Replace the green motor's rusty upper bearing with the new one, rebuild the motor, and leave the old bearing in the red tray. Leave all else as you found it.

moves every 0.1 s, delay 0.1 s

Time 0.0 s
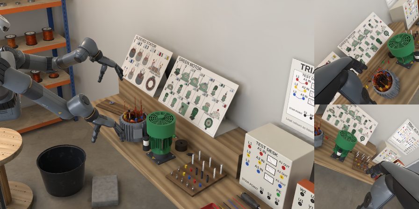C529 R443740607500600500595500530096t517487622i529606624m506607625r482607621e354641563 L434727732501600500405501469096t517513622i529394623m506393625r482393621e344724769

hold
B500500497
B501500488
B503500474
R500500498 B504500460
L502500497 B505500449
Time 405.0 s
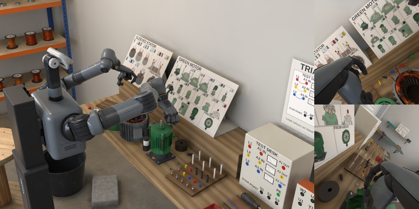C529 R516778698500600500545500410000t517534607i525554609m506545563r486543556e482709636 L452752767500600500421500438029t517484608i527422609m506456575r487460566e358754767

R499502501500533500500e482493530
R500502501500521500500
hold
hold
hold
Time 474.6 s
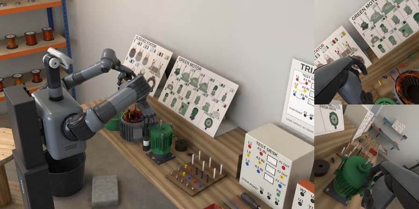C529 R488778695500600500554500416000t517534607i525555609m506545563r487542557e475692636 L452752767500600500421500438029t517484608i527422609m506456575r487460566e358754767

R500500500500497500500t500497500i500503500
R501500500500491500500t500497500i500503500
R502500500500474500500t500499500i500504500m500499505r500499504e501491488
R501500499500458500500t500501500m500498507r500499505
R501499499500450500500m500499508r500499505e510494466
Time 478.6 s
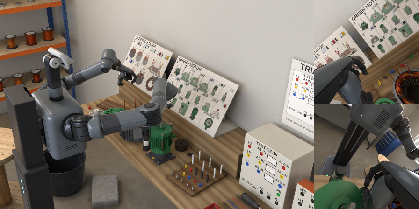C529 R487778697500600500400500499000t517533608i525554609m506544575r487540567e490718618 L453752767500600500421500438029t517484608i527422609m506456575r487460566e358754767

R501500500500505500500i500498497m500500497r500500498
R502501500500522500500t501507498i500497497r500500497e502494482
R501501501500540500500i500495498m500500497r500500497
R501500500500548499500i500494497m500500497r500500497
R501501499500550500500t501507498i499493497m500500497r500500497e496482458
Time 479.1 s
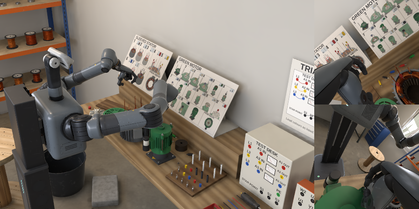C529 R488778697500600500408500540000t517534607i525555609m506544572r487540563e490714606 L452752767500600500421500438029t517484608i527422609m506456575r487460566e358754767

R502501499500550500500i499493496m500500497
R502502499500549500500t502508497m500500497r500501498
R501502499500543500500t502509496i500492495m500500497r500501498e488472479
R501502499500537500500
R501502499500532500500t502510496i499490494m500500498r500501498e487469497
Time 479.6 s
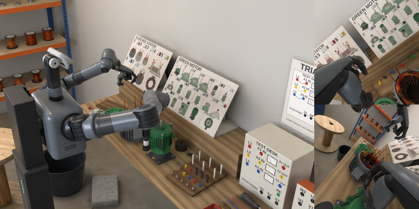C529 R489778697500600500470500595000t517534608i525555609m506544567r487541560e485701592 L452752767500600500421500438029t517484608i527422609m506456575r487460566e358754767

R501501499500531500500
R501501498499529500500m500501498r500501498e489477503
R500501498500528499500
R500501498500530499500
R500501498500538500500
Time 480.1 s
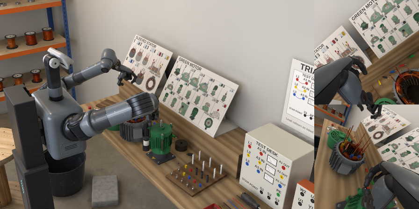C529 R489778697500600500525500597000t517535608i525555610m506545564r487542557e481693591 L452752767500600500421500438029t517484608i527422609m506456575r487460566e358755767

R500501498500545499500e506506513
R500501498500549499500
R500501499499550499500e502495536
R499501499499551499500
R499502499499551499500e497493548
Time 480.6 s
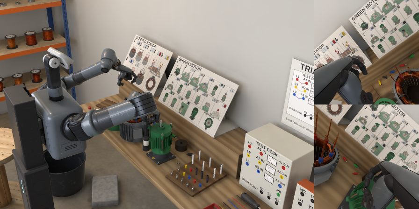C529 R489778696499600500589501545000t517535608i525555610m506545564r487542557e483693605 L452752767500600500421500438029t517484608i527422609m506456575r487460566e358755767

R499502499499552499500
R499502499499551499500e493500548
R499502499498551500500
R499502499498551500500
R499502499498551500500e492510536
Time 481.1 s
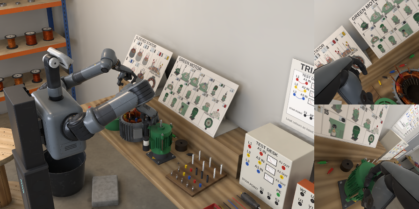C529 R488778696500600501589501454000t517535608i525555610m506545564r487542557e480694627 L452752767500600500421500438029t517484608i527422609m506456575r487460566e358754767

R499502500499546500500e486500532
R499502500499528500500
R500501500499510500500
hold
R500502500499500500500
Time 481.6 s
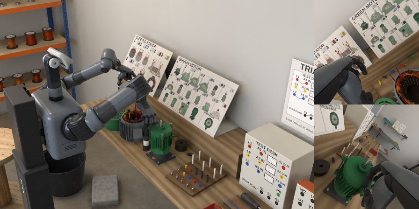C529 R488778696500600501553501415000t516535608i525554609m506545564r487542557e476694636 L452752767500600500421500438029t517484608i527422609m506456575r487460566e358754767

hold
Rt502507497i499493496m500500499
Rt501502499i500498499m500500499
R500501499499498500500t500499500i500501500m500500501
Rt500498500i500502500m500500501
R500501500500498501500t500498500i500503500
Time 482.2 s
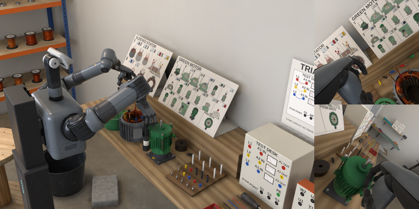C529 R488778695501600500554500416000t517534608i525555609m506545564r487542557e476694636 L452752767500600500421500438029t517484608i527422609m506456575r487460566e358755767

R500501500500498501500t500497500i500503500
R500500500500493500500t500496500i500504500
R501500499500476500500t500498500i500504500m500499504r500499503e501491489
R502500499500459500500t501500500m500500506r500498506
R502500499500451500500m500500506r500498506
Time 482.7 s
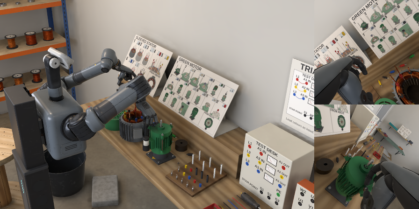C529 R488779696500600500573500432006t517530608i525560609m506544567r487542559e477691631 L453752768500600500421500438029t517484608i527422609m506456575r487460566e358754767

R501499500500449500500m500500506r500499506e507492464
R501499501501449500500t500501500
R501500501501449501500m500499503e507498455
R501500501500449501500m500500502r500500501
R501499501501449500500r500500501
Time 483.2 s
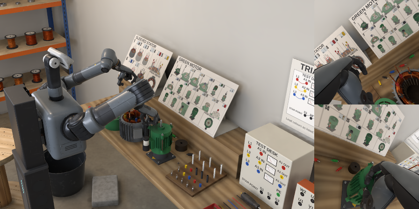C529 R489779696500600500600500510005t517531608i525561609m506544574r487540566e480689614 L453752767500600500421500438029t517484608i527422609m506456575r487460566e358754767

R501500501501449501500e503509455
R501500501501449501500
R501499502501452501500e496500474
R501500501500455501500
R501500501500462501500e489480504
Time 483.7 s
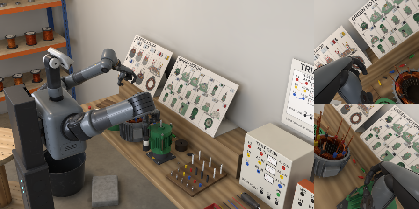C529 R488779696500600499544501590005t517531608i525561609m506544575r487540567e480690593 L453752767500600500421500438029t517484608i527422609m506456575r487460566e358754767

R502500501501472500500
R502499502501477500500e498495506
R500499502500478500500e509515496
R499500501500474500500e518535489
R499501500500468500500e521546490
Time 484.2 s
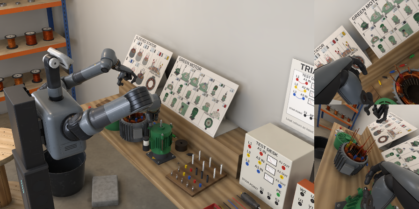C529 R488778698500600500494500600005t517531608i525561609m506544575r487540567e482693594 L452752767500600500421500438029t517484608i527422609m506456575r487460566e358754767

R499501499500464501500
R498500500500459501500
R497499501500453500500
R498499501500450500500e510525535
R498500501500449501500
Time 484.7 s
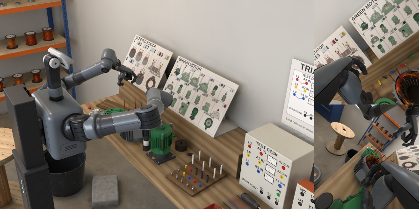C529 R488779697501600500428501569005t517531608i525561609m506544575r487540567e490712601 L452752767500600500421500438029t517484608i527422609m506456575r487460566e358754767

R498500500500448501500e502515546
R498500499500450500500
R499499500500464499500
R500500500499483499500
hold
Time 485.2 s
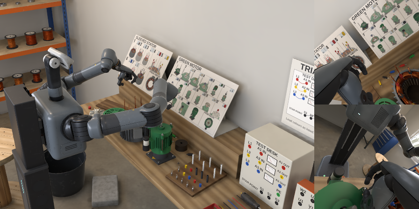C529 R487778697499600501400499497005t517531608i525561609m506544575r487540567e490718619 L452752768500600500421500438029t517484608i527422609m506456575r487460566e358754767

hold
hold
hold
R499500501500501500500t500504500i500495499
R499500500500502500500t500505500i499494500
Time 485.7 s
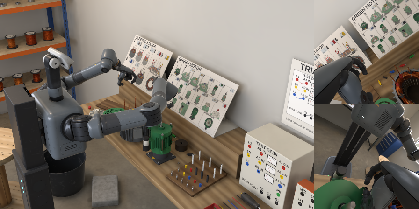C529 R487778697500600500400500496005t517531608i525561609m506544575r487540567e490718619 L453752767500600500421500438029t517484608i527422609m506456575r487460566e358754767

hold
R500500499500502500500t500499500i499495500
Ri500495500
R500500500500502500500t501502498i500498498m500500499
Rt501504498i500498497m500500497r500500498
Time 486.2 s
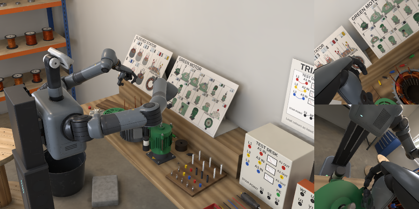C529 R487778697500600500400500499000t517533608i524553610m506544575r487540567e490717618 L452752767500600500421500438029t517484608i527422609m506456575r487460566e358754767

R501501500500505500500t501507498i500496497r500500497
R501501500500522499500m500500497e502493482
R501501500500540499500m500500497r500500497
R501501500500549500500t501506498i500493497m500500497r500500497e500486459
R502502500500551501500t501507497i499492496m500500497
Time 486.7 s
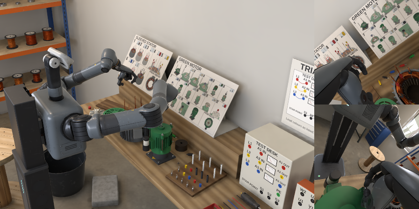C529 R488778697501600500408501539000t517534608i525555609m506544570r487540563e490713606 L452752767500600500421500438029t517484608i527422609m506456575r487460566e358754767

R502502499500551500500t501508496m500500497r500500497e492476463
R502502499500550500500t501509496i499491495m500500497
R502502499500544500500m500500497r500500497
R502502499500538500500t502510496i499490494m500500497r500501498e486468489
R502502499500534500500r500501498
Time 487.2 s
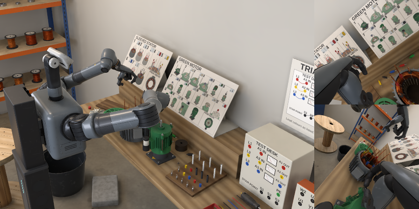C529 R488778697500600499471501596000t517534608i525554609m506544566r487540559e485699593 L452752767500600500421500438029t517484608i527422609m506456575r487460566e358754767

R501501498500531500500m500501498r500501499
R500501498500529500500e495492495
R500502498500527500500r500501499e504513490
R500501498500531500500e508522491
R500501498500539500500
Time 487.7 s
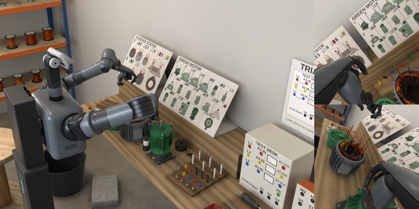C529 R489778697500600499525501597000t517535608i525555610m506545563r487542557e483697590 L453752767500600500421500438029t517484608i527422609m506456575r487460566e358755767

R500501498500547499500
R500501498500550499500e506501526
R499501498500551499500
R499501498500551499500e501494544
R499502498500550499500
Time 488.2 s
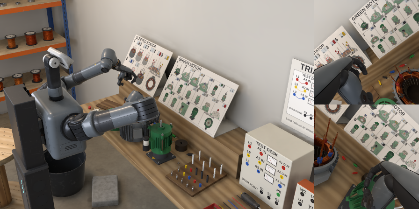C529 R489778696500600500590500543000t517535608i525555610m506545563r487542557e486698604 L452752767500600500421500438029t517484608i527422609m506456575r487460566e358754767

R499502499499551499500
R499502499499551500500e493498548
R499502499499552500500e489496545
R498502499499552499500
R498502499499551500500e486498538
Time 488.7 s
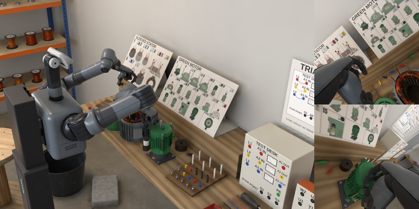C529 R488778696500600501588500452000t517535608i525554610m506545563r487542557e482698627 L452752767500600500421500438029t517484608i527422609m506456575r487460566e358755767

R498502499499544500500e481488534
R499501500499526500500
R500501500499509500500e494496508
R500501499
hold
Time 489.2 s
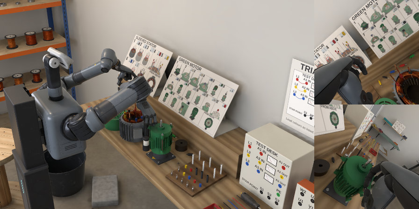C529 R488778696500600500553500415000t516534608i525554610m506545563r487542557e477694636 L452752767500600500421500438029t517484608i527422609m506456575r487460566e358754767

Rt501507497i499493496
R500501499500499500500t500502499i500498499e498497501
Rt500499500i500501500e495493502
R500502499500498500500t500498500i500502500
Rt500497500i500503500e495494502
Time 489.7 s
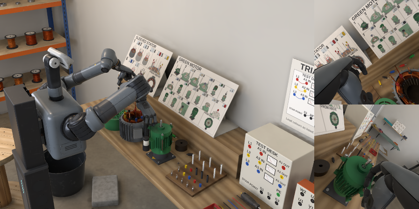C529 R488778695500600500554500416000t516534608i525554609m506545563r487542557e475692636 L452752767500600500421500438029t517484608i527422609m506456575r487460566e358754767

R500500500500498500500t500497500i500503500
R501499500500492500500t500496500i500504500
R502500500500474500500t500498500i500505500m500499503r500499503
R502500500500457500500t500501500m500499507r500499505
R501499500500451500500t501502500i500502500m500498507r500498507
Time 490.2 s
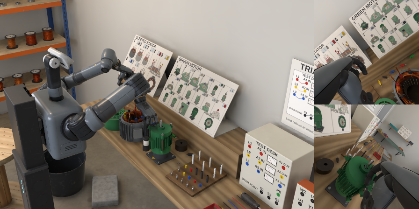C529 R488779696500600500574500433006t516530608i525560609m506545565r487541558e476689631 L453752768500600500421500438029t517484608i527422609m506456575r487460566e358754767

R501499500501449501500m500499507r500499506
R501500500501449501500m500500505r500500505
R501500501501449500500r500500503
R501500501501450500500e508504453
R501500501500450501500m500500501
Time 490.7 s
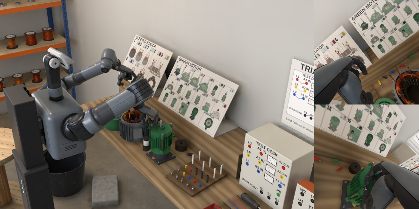C529 R489779696500600500598500521005t517531608i525562610m506544574r487540566e481688609 L453752767500600500421500438029t517484608i527422609m506456575r487460566e358754767

R501499501500449501500i500499499e503508456
R501500501501450501500
R501500501501451501500e497501474
R501501501501455501500
R501499502501463501500
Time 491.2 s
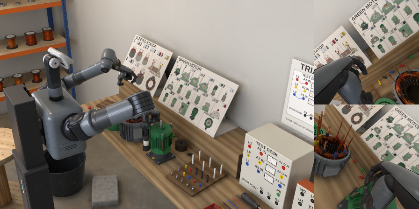C529 R489779696500600499542501591004t517531608i525561609m506544575r487540566e480689594 L453752767500600500421500438029t517484608i527422609m506456575r487460566e358754767

R501499502501472501500
R501499502500477500500e499497506
R500500501500477500500e509517496
R499501500500474500500e518537489
R499501500500469500500e520545491
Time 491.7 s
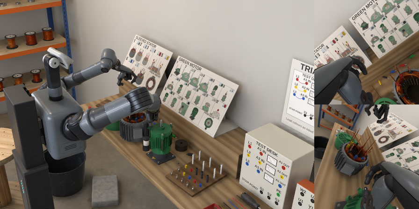C529 R488779697500600500493500600004t517531608i525561609m506544575r487540566e482694594 L452752767500600500421500438029t517484608i527422609m506456575r487460566e358754767

R500500499500465501500
R498499501500460501500
R497499502500453500500
R497500501501450500500e510524535
R498500500501448501500
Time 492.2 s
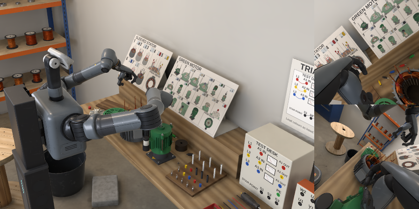C529 R488779697500600500428501570004t517531608i525561609m506544575r487540566e490712601 L452752767500600500421500438029t517484608i527422609m506456575r487460566e358754767

R498499500500448500500e502514546
R498500500499449500500
R499500500499464499500
R500500500499484499500
hold
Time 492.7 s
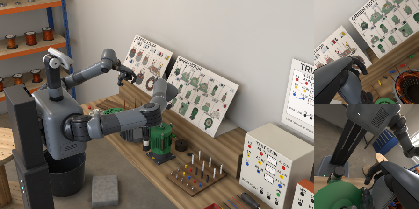C529 R487779697499600500400499497004t517531608i525561609m506544575r487540566e490718619 L452752768500600500421500438029t517484608i527422609m506456575r487460566e358754767

hold
hold
hold
hold
R500501500
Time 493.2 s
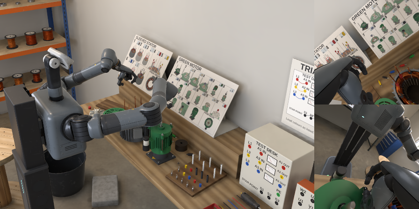C529 R487779697500600500400500496004t517531608i525561609m506544575r487540566e490717619 L452752767500600500421500438029t517484608i527422609m506456575r487460566e358754767

R500501500
hold
hold
R500500500500501500500i500499500
Rt500505500i500495500
R500499500500502500500
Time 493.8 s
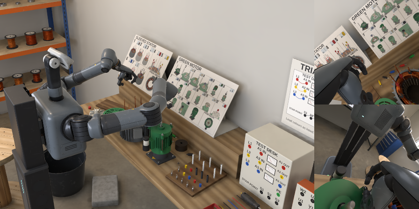C529 R487779697500600500400500497004t517532608i525560609m506544575r487540566e490718619 L452752767500600500421500438029t517484608i527422609m506456575r487460566e358755767

Ri500495500
R499500500500502500500t500498500i500495500
Ri499495500
R500500500500502500500t501503498i500498498
R501501500500505500500t501506498i500499498m500500498r500500498
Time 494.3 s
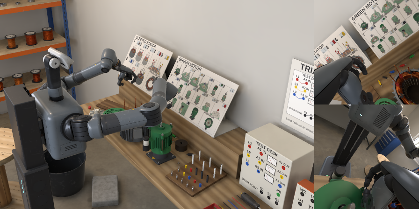C529 R487779697500600500400500500000t517532608i524553609m506544575r487540566e490717618 L452752767500600500421500438029t517484608i527422609m506456575r487460566e358755767

R502501500500522500500t501508497i500497497m500500497r500500497e502494481
R501501500500540500500i500495498
R501501500500549500500t501507498i500493497m500500497r500500497e500485459
R501501500500550500500t501508497m500500497r500500497
R501501499500551500500i499492496m500500497e492476461
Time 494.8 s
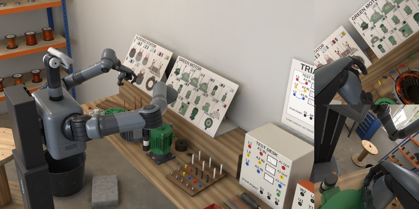C529 R488779698500600499417500556000t517535607i525555609m506544571r487540563e490711602 L453752767500600500421500438029t517484608i527422609m506456575r487460566e358754767

R501502499500550500500t501509496i499492495m500500497r500500497
R501502499500544500500
R501501499500537500500t501510496i499491494m500500497r500501498e487471489
R501501499500533499500e485465499
R501501499500531499500
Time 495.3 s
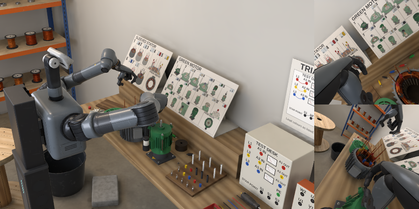C529 R489779697500600499483501599000t517535607i525555609m506544567r487541559e483696593 L452752767500600500421500438029t517484608i527422609m506456575r487460566e358754767

R500501499500528500500t502510496i499490494m500501498r500501498e495491496
R499501499500527500500e504514490
R500501499500530500500e508523490
R500501499500538499500
R500501499500546499500
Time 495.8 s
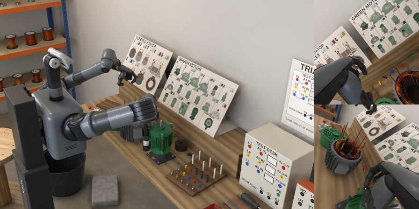C529 R489779697499600499538501593000t516535608i525555609m506545564r487542557e484699590 L453752767500600500421500438029t517484608i527422609m506456575r487460566e358755767

R500501499500549499500
R499501499500550499500e504496537
R499501499500550499500
R499501499499551499500
R499501499499551500500e497499548
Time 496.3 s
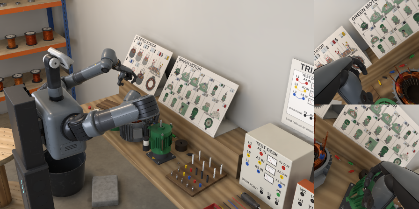C529 R489779696500600501593500536000t516535608i525555609m506545564r487542557e486698603 L453752767500600500421500438029t517484608i527422609m506456575r487460566e358754767

R499502499499551500500e492496548
R499502500499551499500e490497546
R499501500498551500500
R498502500498551500500e487500538
R498502500499546500500e480488535
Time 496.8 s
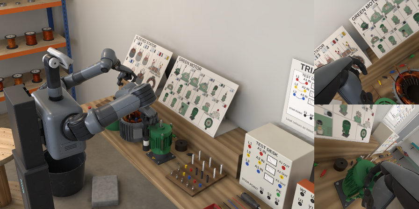C529 R488779696500600501584500445000t516535608i525555609m506545564r487542557e482698627 L452752767500600500421500438029t517484608i527422609m506456575r487460566e358754767

R499501500499528500500
Re493495509
hold
hold
Rt503507497i500493495m500500499r500501500
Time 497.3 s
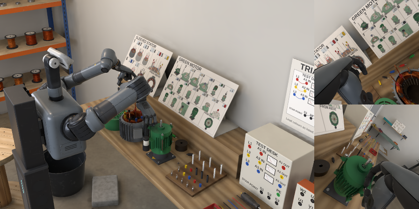C529 R488779696500600500553500415000t516535608i525555609m506545564r487542557e477694636 L452752767500600500421500438029t517484608i527422609m506456575r487460566e358754767

Rt501502499i500498499m500500499r500501500
Rt500499500i500501500m500500501r500499500
Rt500498500i500502500m500500501r500499500
Rt500498500i500503500
Rt500497500i500503500
